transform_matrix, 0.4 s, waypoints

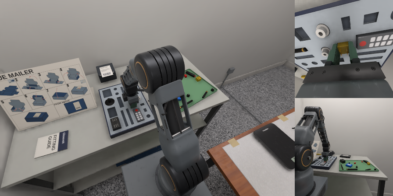R 486 49 48, 0 0 -100, -100 -3 0, 27. Base. Head -21 50. Camera 12 139 672, 60 -23 -77, -36 -93 0
matrix: 0.025 -1.000 0.000 0.486 -1.000 -0.025 0.002 0.049 -0.002 0.000 -1.000 0.048; gripper: 0.027
base: 0.000 0.000 0.000
head: -0.372 0.878

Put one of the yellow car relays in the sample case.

matrix: 0.026 -1.000 0.003 0.486 -1.000 -0.026 0.005 0.049 -0.005 -0.003 -1.000 0.046; gripper: 0.042
